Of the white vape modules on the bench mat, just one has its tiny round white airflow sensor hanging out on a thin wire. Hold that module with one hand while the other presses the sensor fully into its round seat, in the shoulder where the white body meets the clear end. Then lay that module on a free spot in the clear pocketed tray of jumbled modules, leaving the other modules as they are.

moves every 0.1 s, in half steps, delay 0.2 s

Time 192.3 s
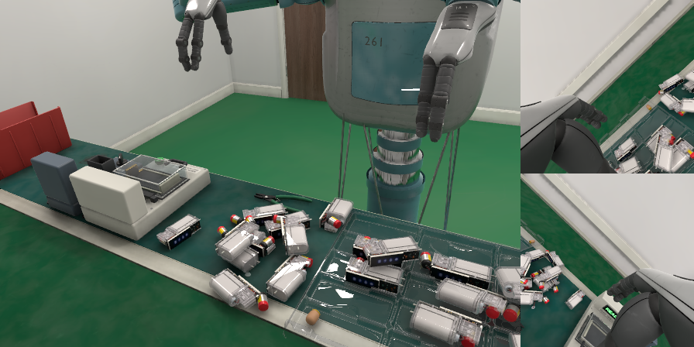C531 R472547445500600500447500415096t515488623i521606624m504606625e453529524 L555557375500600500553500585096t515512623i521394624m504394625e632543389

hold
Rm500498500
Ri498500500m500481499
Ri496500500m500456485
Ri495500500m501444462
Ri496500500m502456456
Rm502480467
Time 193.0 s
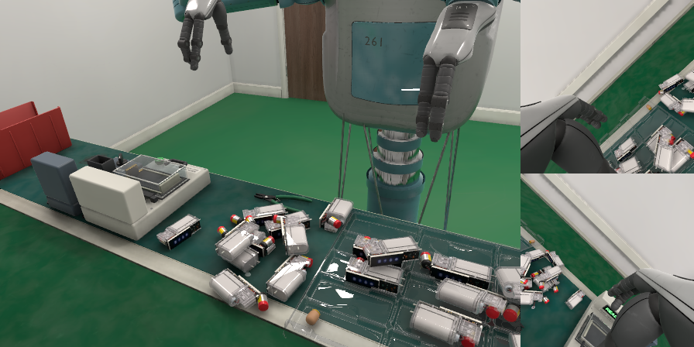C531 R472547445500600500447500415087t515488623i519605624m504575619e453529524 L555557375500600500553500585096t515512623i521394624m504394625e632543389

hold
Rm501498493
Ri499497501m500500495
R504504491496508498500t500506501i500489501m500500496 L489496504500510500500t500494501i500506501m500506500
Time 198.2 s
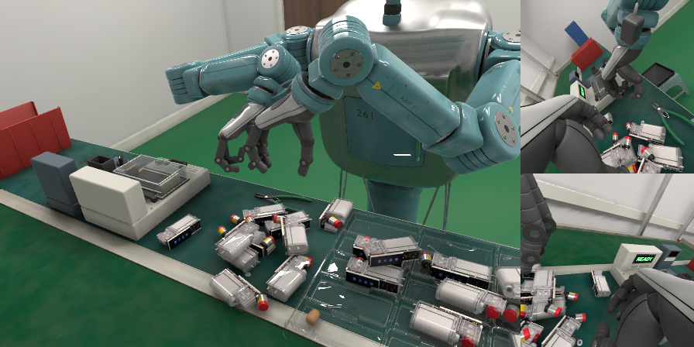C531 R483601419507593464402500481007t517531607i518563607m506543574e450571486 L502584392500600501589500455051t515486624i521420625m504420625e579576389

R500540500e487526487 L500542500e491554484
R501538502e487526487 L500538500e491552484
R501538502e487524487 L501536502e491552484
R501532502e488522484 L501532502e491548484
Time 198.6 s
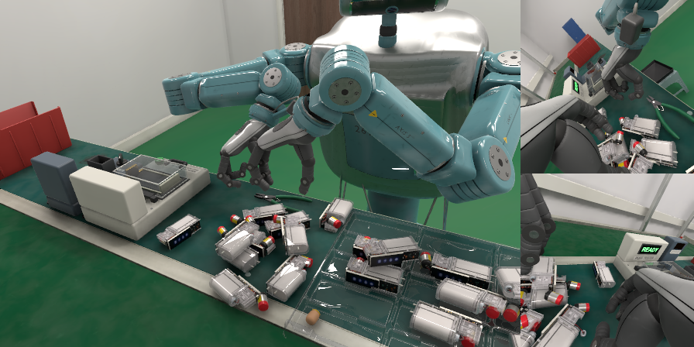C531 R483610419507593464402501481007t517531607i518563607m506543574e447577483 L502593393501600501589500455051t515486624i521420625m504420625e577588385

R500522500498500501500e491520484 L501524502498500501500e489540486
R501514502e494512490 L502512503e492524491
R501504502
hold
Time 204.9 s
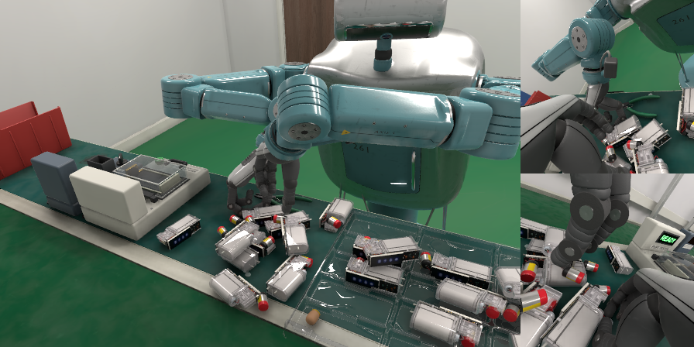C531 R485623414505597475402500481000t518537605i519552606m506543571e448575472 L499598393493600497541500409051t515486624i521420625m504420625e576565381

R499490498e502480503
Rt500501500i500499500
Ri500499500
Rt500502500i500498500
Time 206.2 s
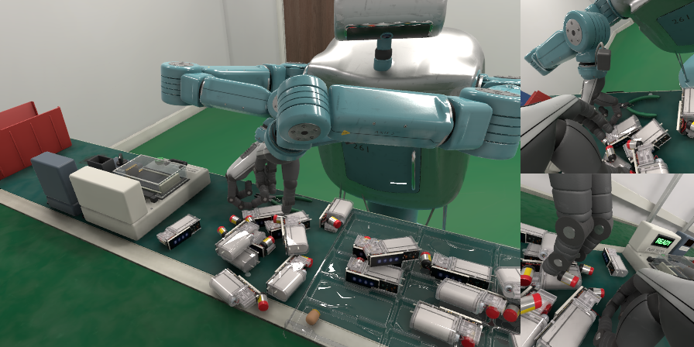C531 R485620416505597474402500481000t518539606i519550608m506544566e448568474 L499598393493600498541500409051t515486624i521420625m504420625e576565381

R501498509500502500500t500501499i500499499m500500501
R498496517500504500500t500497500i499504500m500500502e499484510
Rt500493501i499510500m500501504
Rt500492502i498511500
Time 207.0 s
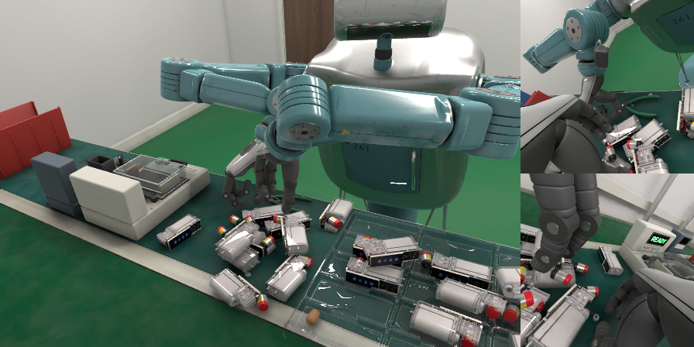C531 R484619418504597474401500483007t517531607i518562607m507545571e448566475 L499598393493600497541500409051t515486624i521420625m504420625e576565381

Rm500499501
hold
R499502498m500499501
R498504492m500500501
R496506486e506490494
R498510485e508484493
R498510489500502500500e507492491
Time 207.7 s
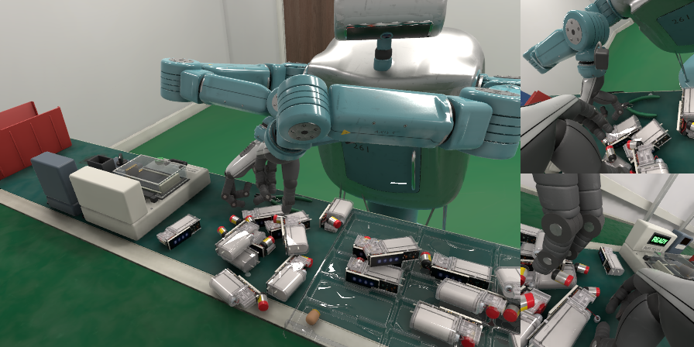C531 R484619417504597474401500483007t518531607i518563607m507544573e448566475 L499598393493600497541500409051t515486624i521420625m504420625e576565381

R499512494e503500494
R501512497
R502510499
R500510500
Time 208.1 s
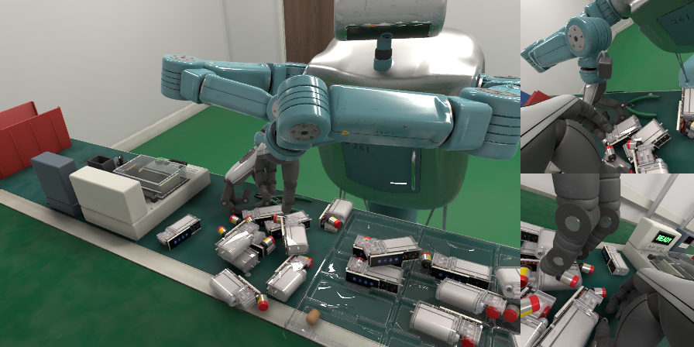C531 R483622415504597475401500484007t518531607i518563607m507544574e449564473 L499598393493600498541500409051t515486624i521420625m504420625e576565381

hold
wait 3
R500502500t500503500i500498500
Rt500505500i501496500
Ri501496500
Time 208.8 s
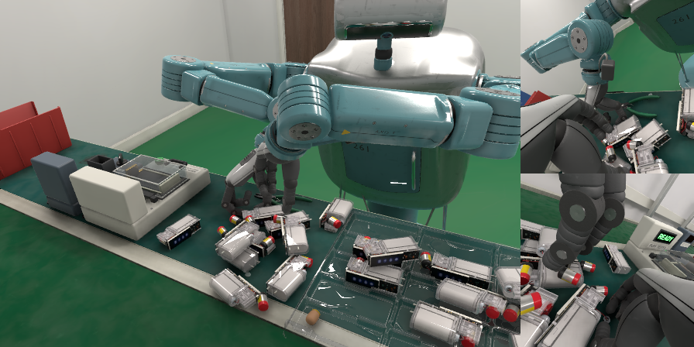C531 R484623415504597474401500484007t518531606i518563607m507544574e449565473 L499598393493600497541500409051t515486624i521420625m504420625e576565381

R498502501i501495500
Ri500496500
Ri500496500
Rt500502500i500496500
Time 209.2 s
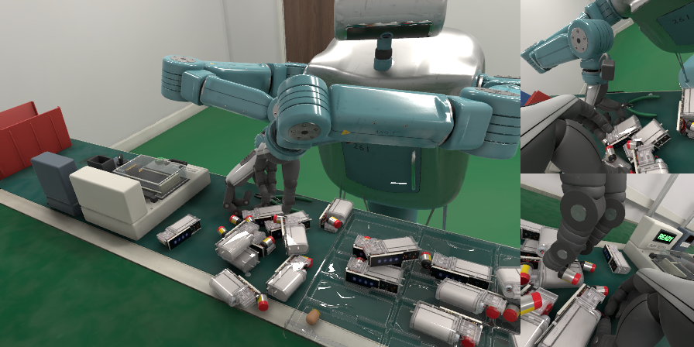C531 R484623415504597474401500484000t518535606i519558608m507544574e449565473 L499598393493600497541500409051t515486624i521420625m504420625e576565381

Rt500498500i500499500
Rt500501499i500498499m500500498
Ri500498498m500500497
Rt500503499i501497499
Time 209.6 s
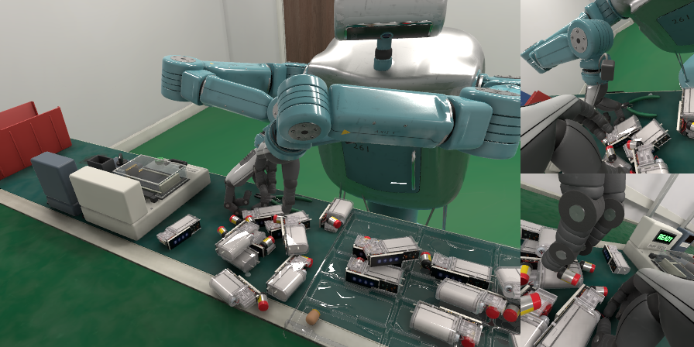C531 R484623415504597474401500484000t518535606i519556608m507544574e449565473 L499598393493600497541500409051t515486624i521420625m504420625e576565381

Rm500500497
Rt500503499m500500497
Rm500500497
Rm500500497
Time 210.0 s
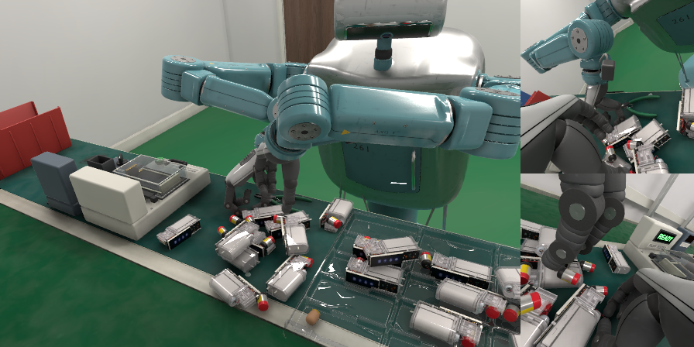C531 R484623415504597475401500484000t518535606i519555608m507544570e449565473 L499598393493600497541500409051t515486624i521420625m504420625e576565381

hold
R499498498m500500497
R499492498
R500486500
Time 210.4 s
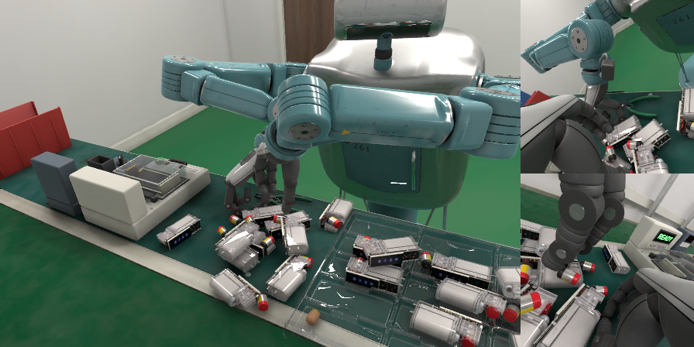C531 R484623415504597475401500484000t518535606i519555608m507544567e449565473 L499598393493600497541500409051t515486624i521420625m504420625e576565381

R500484500t501502500i500498499e503480505
R500490500m500500501e503478505
Rm500500502e501492502
Rt500502499
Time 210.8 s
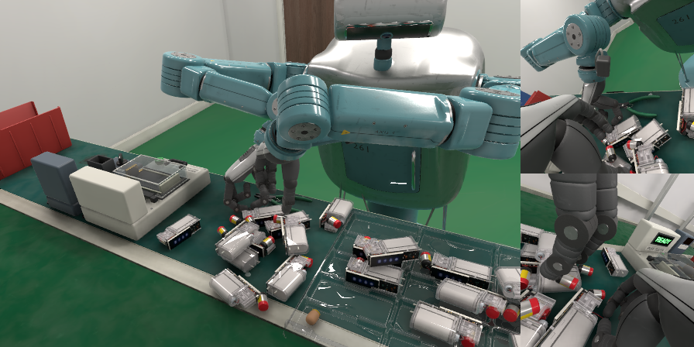C531 R483620415504597474401500484000t518535606i519555608m507544565e450563473 L499598393493600497541500409051t515486624i521420625m504420625e576565381

hold
R500498500499500498500
R497496499496498489500 L498500501500502500500
R495494499493498476500
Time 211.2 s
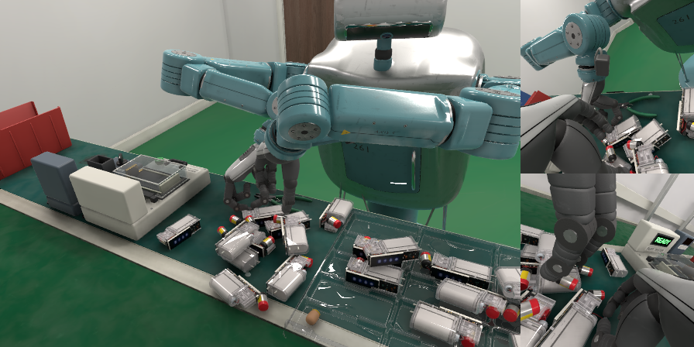C531 R484620415504597475401500484000t518535607i519555608m507544567e450562474 L499598393493600497541500409051t515486624i521420625m504420625e576565381

R495494499492498470500 L496502505500506500500
R496494498491498468500 L495502508499510503500
R495494499492500467500 L492502510499514503500
R495494499493500469500 L491502512499518503500
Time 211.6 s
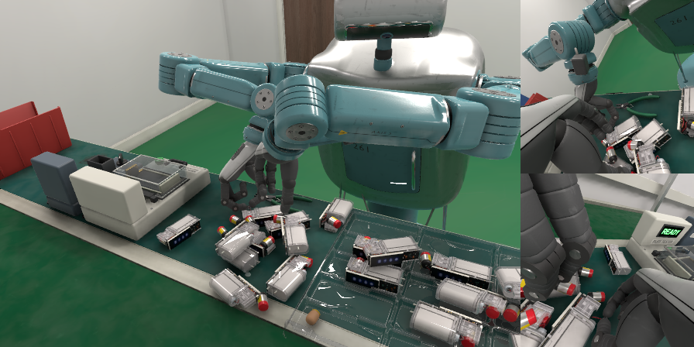C531 R483619414521593470403516482000t518535607i519555608m507544567e446564481 L498598393493600498538500407051t515486624i521420625m504420625e575565381

R494496497493500469500 L488506519499524503500
R494496497495500468500 L485510523499530503500
R494496497497500467500 L486512527499534503500
R494496497498500469500 L488514530498534501500
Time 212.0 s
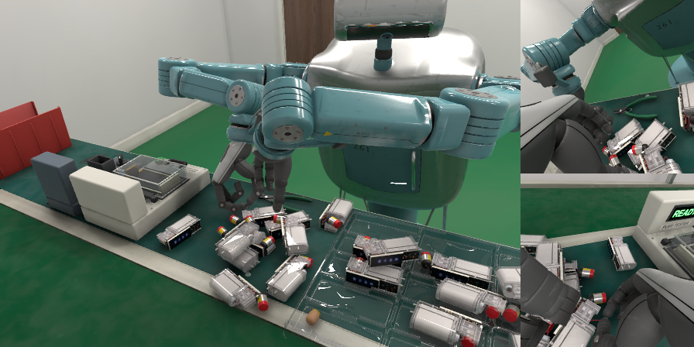C531 R483618414542584466409537481000t518535607i519555608m507544567e442569492 L496599397490600498523501403051t515486624i521420625m504420625e571566385

R494496497498500469500 L489518532498532501500
R495496496497500472500 L489524537500532500500
R496498498499500482500 L493530535500530500500
L492534530500526500500
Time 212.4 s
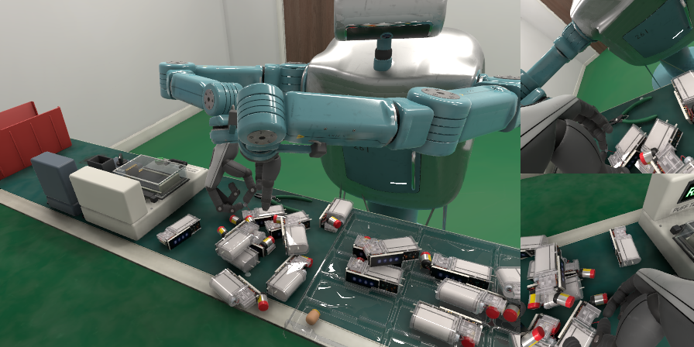C531 R482616413560572464420557480000t518535607i519555608m507544567e441573499 L493603403489599500499500400051t515486624i521420625m504420625e561568393

L494540517500516500500
L497542506499508498500
L498538501
L498532501498500497500
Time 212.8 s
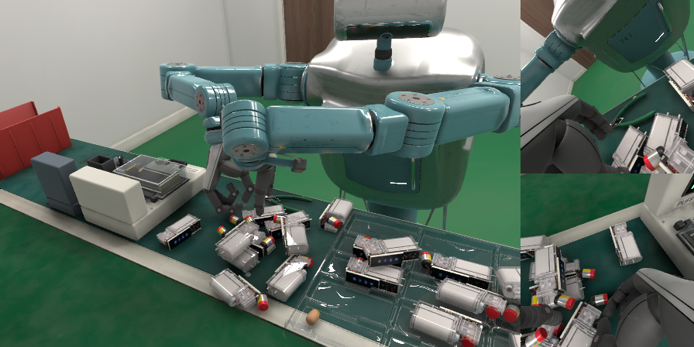C531 R482616413564568464423561480000t518535607i519555608m507544567e440574501 L492611409490599502483501402051t515486624i521420625m504420625e555572400

L501528502499496494500
L501522502499494494500
L502512499
hold
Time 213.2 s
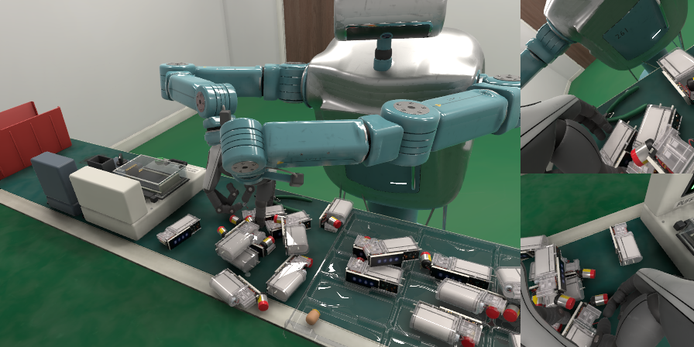C531 R482616413564568464423561480000t518535607i519555608m507544567e440574501 L492617409493600502483500401051t515486624i521420625m504420625e554576401

hold
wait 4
L499500503
hold
L500500500
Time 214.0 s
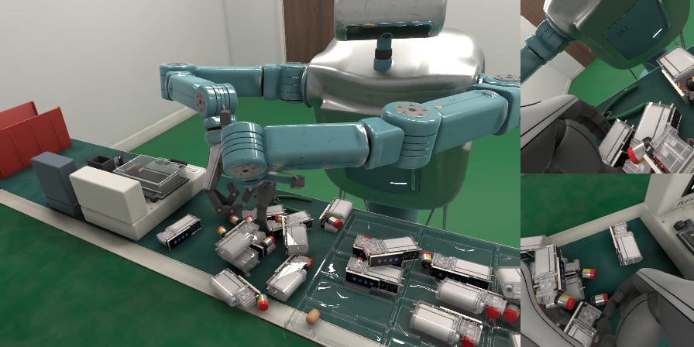C531 R482616413564568464423561480000t518535607i519555608m507544567e440574501 L492618409493600501484500401051t515486624i521420625m504420625e555577400

hold
L500500500501498497500t500499500i500502500m500501500
L502500499500488496500t501495500i500503500e507492491
L504500500499480491500t500497500i500502500
L506500499500474488500t501495500i500503500m500501500
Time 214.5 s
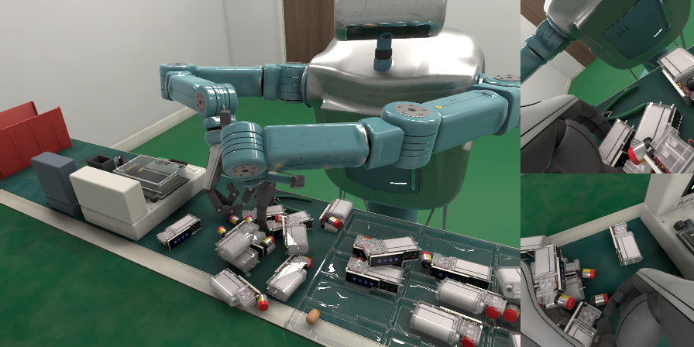C531 R482616413564568464423561480000t518535607i519555608m507544567e440574501 L492618409494600501485500401051t515486624i521420625m504420625e554577401

L503502498500476488500t501485498i500509499m500505499
L502500499500484493500t502475495i500516497m500509499
Lt502479496
Lt502488498i499511499m500504500
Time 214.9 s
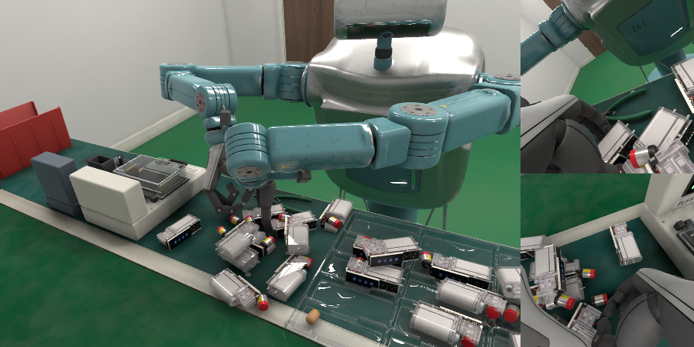C531 R482616413564568464423561480000t518535607i519555608m507544567e440574501 L493618409501600500502500400042t515480624i521424625m504422625e557576397

Lt502490498
Lt503476493i499519496m500508498
Lt504463485i499528491m500513496
Lt505462485i499528491
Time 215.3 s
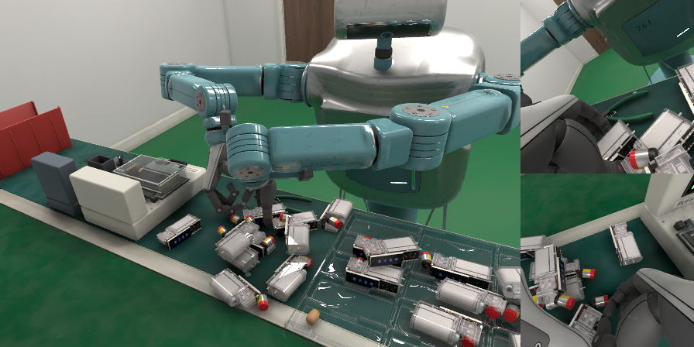C531 R482616413564568464423561480000t518535607i519555608m507544567e440574501 L493618409502600501504501400037t515478624i521425626m504426625e557576397

Lt505460484i499529490m500514496
hold
hold
hold
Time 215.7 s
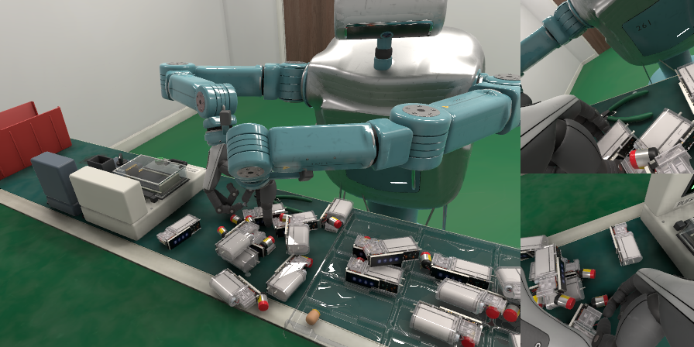C531 R482616413564568464423561480000t518535607i519555608m507544567e440574501 L493618409502600501504501400035t515477624i520426625m504427624e557576397

R496490505500496500500 L493490504498500504500
R490478511500492500500 L486480511499500510500
R485474518 L481476516498500520500
R483478522t500503498m500500501 L481480518496500528500
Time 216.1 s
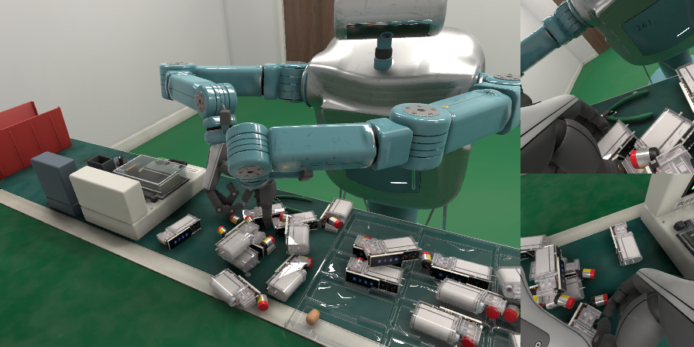C531 R482616413564568465423561480000t518535607i519555608m507544567e440574502 L493618409502600501504500400035t515477624i520427625m503428624e557575397

R487480522 L484484516494500534500
R491480519501500502500 L489486516495500535500e542492452
R492482518e501492518 L492488514495500535500
R494484517e503488517 L495490515495500535500
